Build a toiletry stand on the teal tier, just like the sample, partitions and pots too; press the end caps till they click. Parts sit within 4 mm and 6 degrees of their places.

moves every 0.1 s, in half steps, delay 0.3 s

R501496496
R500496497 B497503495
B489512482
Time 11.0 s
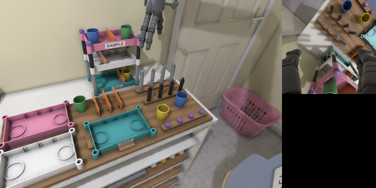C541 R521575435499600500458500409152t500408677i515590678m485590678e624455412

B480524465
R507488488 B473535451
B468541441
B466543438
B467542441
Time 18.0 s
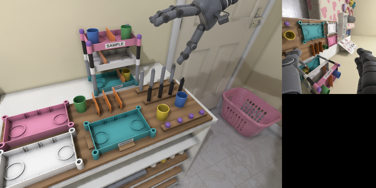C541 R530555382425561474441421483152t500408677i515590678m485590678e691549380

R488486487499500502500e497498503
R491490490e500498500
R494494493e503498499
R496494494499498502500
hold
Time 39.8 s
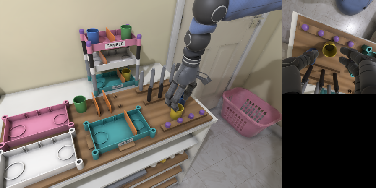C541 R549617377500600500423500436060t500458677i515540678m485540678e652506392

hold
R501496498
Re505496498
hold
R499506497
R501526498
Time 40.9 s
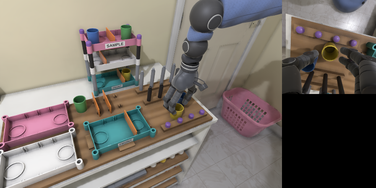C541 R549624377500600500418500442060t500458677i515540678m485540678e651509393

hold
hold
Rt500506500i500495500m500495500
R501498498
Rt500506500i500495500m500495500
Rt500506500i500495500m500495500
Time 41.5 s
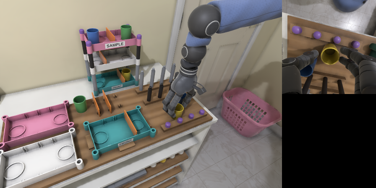C541 R549627377500600500418500442060t500458677i515540678m485540678e650510394

Rt500506500i500495500m500495500
Rt500506500i500495500m500495500
Rt500501500i500499500m500499500
Rt500506498i500496499m500497499
Rt500511496i500492498m500493498
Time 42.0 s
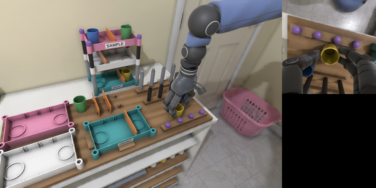C541 R549627377500600500418500442044t500467677i515534678m485533678e651511394

Rt500515495i500489497m500489497
R499486497i500489497
R499466497i500488497m500489497
R497456497500496500500e507482494
R492458494500488500500
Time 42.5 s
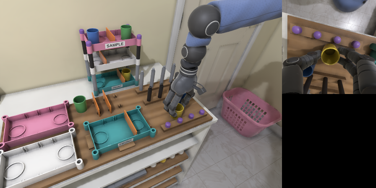C541 R549627377500600500418500442041t500470676i515533678m485532678e651511394

R480464490501478498500
R467470486501468498500
R459476485500464500500
R459482483500464500500
R462486482500464500500e461480501
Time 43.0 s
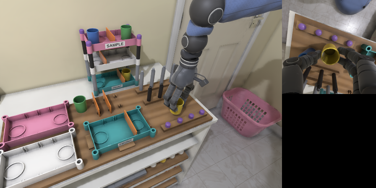C541 R546617376500600500426500432040t500470676i515533678m485532678e649506393

R462486482500462500500
R461486484500462500500
R461490484499464502500
R463490485499464502500
R463490485500464500500e461488499
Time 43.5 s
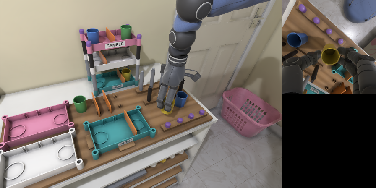C541 R536614372501600500452500413040t500470676i515533678m485532678e637499393

R463490485500464500500e456486497
R464492483500464500500e462488497
R464492483499464502500e467490497
R461492484499462502500
R459492483502462501500
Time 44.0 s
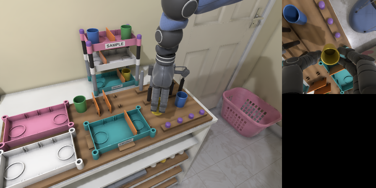C541 R524611368501600500488500401040t500470676i515533678m485532678e625495393

R459494483502464501500
R457496483500464500500
R456498482500466500500
R461506484500472500500
R475516488499480502500e471502497
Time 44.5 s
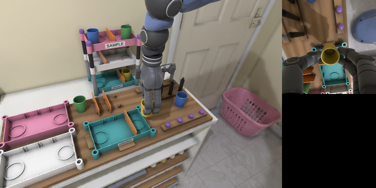C541 R513610364500600500524500403040t500470676i515533678m485532678e613492392

R489524491499490502500e482510501
R497530497
R499526497
hold
hold
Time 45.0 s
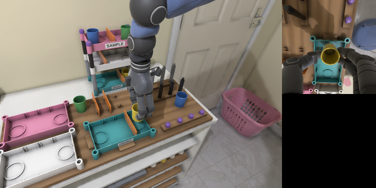C541 R506615362500600500543500409040t500470676i515533678m485532678e603491391

hold
hold
R499504497
R498510499498500499500
R498516499
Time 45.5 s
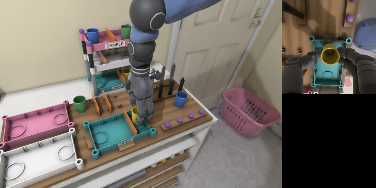C541 R506618361500600500542500409040t500470676i515533678m485532678e602493392

R499520497
R502518496
R501514498
R499512497
R500510496
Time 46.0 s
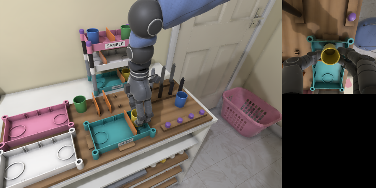C541 R505622362500600499542499409040t500470676i515533678m485532678e601496392

R500508496
R501506498
hold
hold
Rt500510498i500491498m500492499
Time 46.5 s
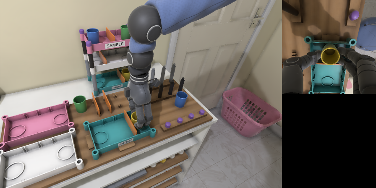C541 R506626362500600499542499409040t500470676i515533678m485532678e600499393

Rt500503499i500497499m500497499
R499496497t500499500i500501500m500501500
Rt500498500i500502500m500502500
Rt500497500i500503500m500503500
Rt500496500i500504500m500504500
Rt500491500i500507500m500508500
Ri500505500m500505500
hold
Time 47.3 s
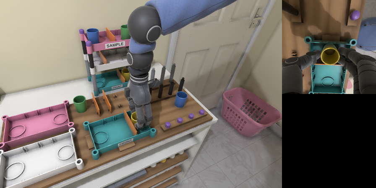C541 R505626362500600499542499409046t500466677i515535678m485535678e600499393

hold
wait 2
R502494496
R502482496
R499470497
R499464497e505480493
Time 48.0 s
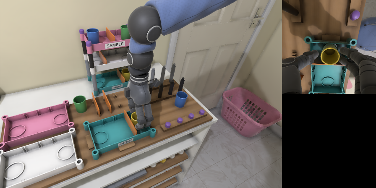C541 R505626362500600499542499409060t500458676i515540678m485540678e600499393

R502466496
R501476498
hold
R499498497
hold
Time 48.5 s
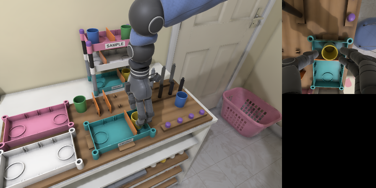C541 R506620362500600499542499409060t500458676i515540678m485540678e602494392

R500496500t500504500i500496500m500496500
R502488516t500512500i500488500m500488500
R505478535501502498500t500512500i500488500
R506468550501510498500t500512500i500488500m500488500
R505462561500520500500t500503500i500498500m500498500
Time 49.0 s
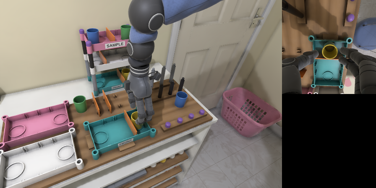C541 R505618362500600499542499409059t500459677i515540678m485540678e602494392

R506460565500530500500t500512497i500491498m500491498e532492500
R508460566502534501500t500501500i500499500m500499500
R505462562503536499500t500511497i500491498m500492498
R505464561503536499500t500498501i500499501m500500501
R506466559503536499500t500506498i500495499m500495499
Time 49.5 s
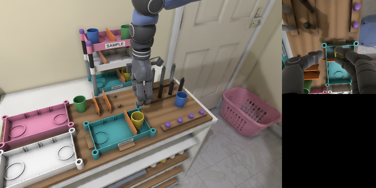C541 R507612375500600498532498405033t500472677i515527678m485527678e609492392

R507468557503536499500t500496502i500502501m500501501e512492496
R506468559502536501500m500501501e505472489
R505466561502536501500e503470488
R507466563503536499500e500486494
R507470563503534499500e498500499
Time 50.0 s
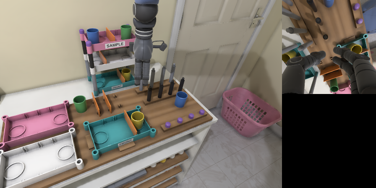C541 R509602394500600499495499400019t500480675i515521677m485521677e614490391

R505478556503526499500e497502501
R505486545503518499500e499504502
R504502528503512499500e496512505
R502518512502506501500e495516507
R500528504
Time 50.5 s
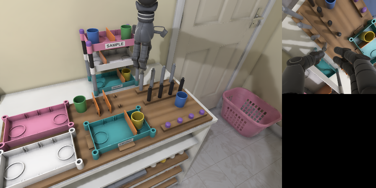C541 R510594411500600499465499406024t500476677i515523678m485523678e615486389

R500528500
R499516497
hold
hold
R502496496
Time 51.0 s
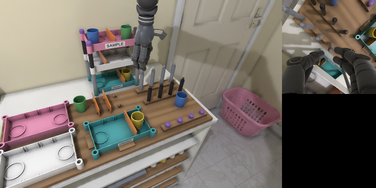C541 R511599417500600500458500409024t500476677i515523678m485523678e614489391

hold
R502506496
R500520496
R499530497
R501532498
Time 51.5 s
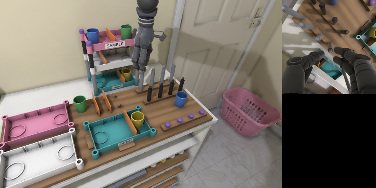C541 R511600417500600500458500409024t500476677i515523678m485523678e614489391

R502530496
R500524496
R500514496
R499504497
hold
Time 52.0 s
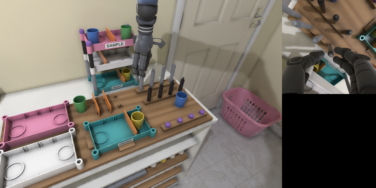C541 R511608417500600500458500409024t500476677i515523678m485523678e614494393

hold
R502496496
hold
hold
hold
hold
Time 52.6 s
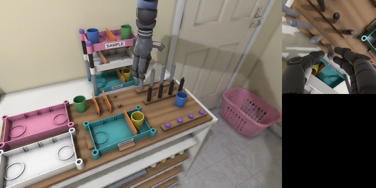C541 R511611417500600500458500409024t500476677i515523678m485523678e614495393

Rt500505500i500492500m500495500
Ri500490500
Rt500505500i500495500m500495500
Rt500505500i500495500m500495500
Rt500505500m500495500
Rt500503499i500497499m500498499
Rt500512494i500490496m500491496
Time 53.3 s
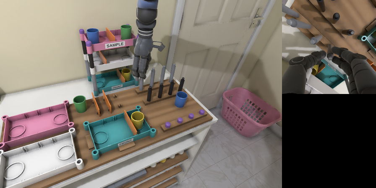C541 R511611417500600500458500409014t500481677i515515678m485518678e614495393

Rt500521490i500483493m500484493
R502486496t500520490m500484493e494494498
R502468496t500521490i500485494m500482493e498484495
R498458495t500519491
R494464489i500488495
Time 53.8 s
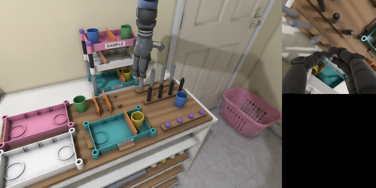C541 R511611417500600500458500409005t500486675i515511677m485515677e614495393

R483472478501502498500t500517492i500489495m500483493
R472476467t500516493i500490496m500484494
R460478455500504500500t500515493i500491496m500485494
R454478444500508500500e460490492
R445474434500510500500t500514494i500492497e451486488
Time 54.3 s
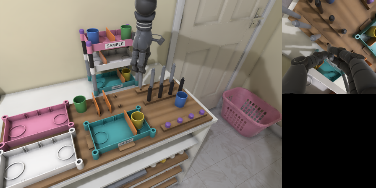C541 R509602413500600500458500409003t500487675i515509677m485515677e613490391

R438472429500512500500m500486495e444488488
R436474424500514500500t500513494i500493497e441486487
R432474423500514500500e435464473
R432474423500514500500m500487495e432464470
R432474423499514502500t500512495i500494497e436480476
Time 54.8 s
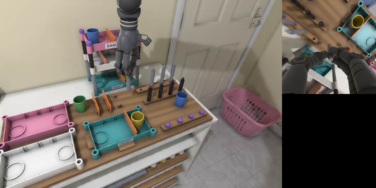C541 R494596397500600501450501414003t500486675i515509677m485515678e601486388

R434476423499514502500e437492481
R434478423500514500500e433496479
R435482426500514500500i500494498e434500477
R438488429499512502500e436484467
R444492436499510502500e442474461
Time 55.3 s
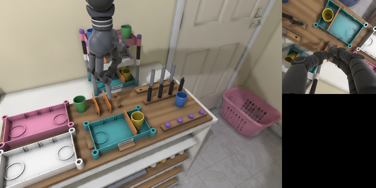C541 R475590376500600501438501421004t500486675i515510677m485515678e583478381

R454496444500508500500e449488471
R467508459500506500500e460508486
R476518473499504502500
R487528484t500511496m500488495
R495538491i500495498
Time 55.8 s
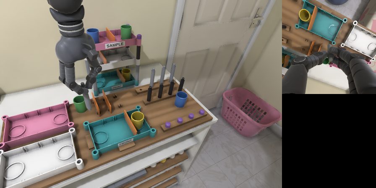C541 R460589359501600501431501428004t500486675i515510677m485515678e566473372

R500540496
R502536496t500510496m500489496
R502524496t500509496i500496498m500490496
hold
Rt500508497i500497499m500491497
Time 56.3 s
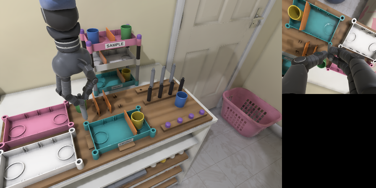C541 R457599357500600500430500429004t500486676i515510677m485515678e561479373

Rm500491496
R499498497m500490496
Rm500491496
hold
R499498497
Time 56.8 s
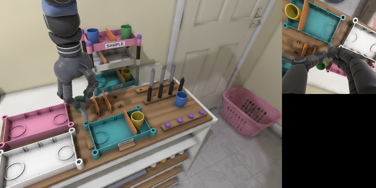C541 R457601357500600500430500429004t500486676i515510677m485515678e560481374

hold
R499498497m500489496
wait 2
R501498498
R502502496499500502500e503502503
R502504496500500504500
R502506496
R502508496499500502500
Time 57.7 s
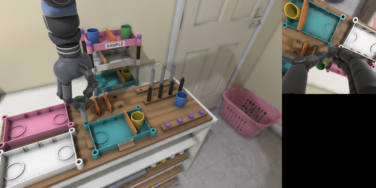C541 R457601357500600500430500429004t500486676i515510677m485515678e560481374

R499508497
R499508497
R501508498
R501506498
R501506498
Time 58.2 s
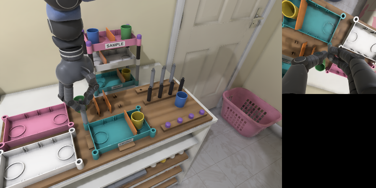C541 R457604357498600500430498429004t500486676i515510677m485515678e561482375

R500508496
hold
hold
R501498498
hold
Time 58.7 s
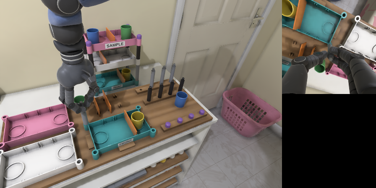C541 R457607357497600500430498429004t500486676i515510677m485515678e561484375

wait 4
Rt500504498i500499499m500495498
Rt500499500i500499500m500499500
Rt500498500i500502500m500502500
Rt500497500i500503500m500503500
Rt500497500i500505500m500504500
Rt500493500i500512501m500507500
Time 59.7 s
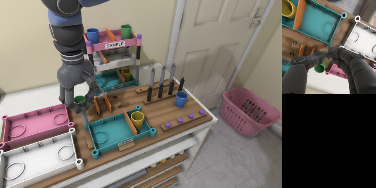C541 R457607357497600500430498429006t500485676i515510677m485516678e561484375

Ri500512501m500507500
Rt500495500i500508501m500503500
hold
hold
hold
